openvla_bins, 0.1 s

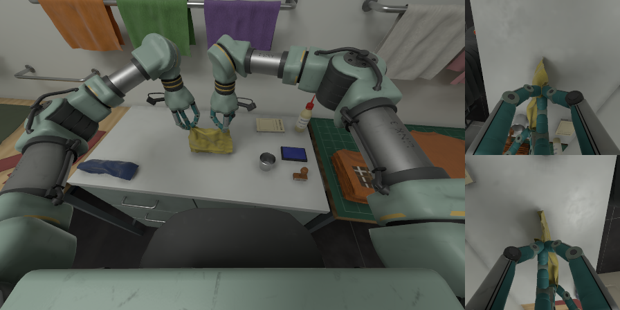R -33 -104 583, -6 61 79, -74 50 -44, 0, tips 0 -5 147, 7 7 147, -5 3 142. L -166 -116 591, 8 62 78, -59 -60 54, 2, tips 0 7 146, 8 -6 147, -9 -6 145. Base. Head 0 52. Camera 973, 0 -62 -79

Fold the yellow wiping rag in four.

127 134 128 128 128 128 10 128 128 128 128 128 128 128 128 128 128 134 128 128 128 128 12 128 128 128 128 128 128 128 128 128 128 128 128 128 128
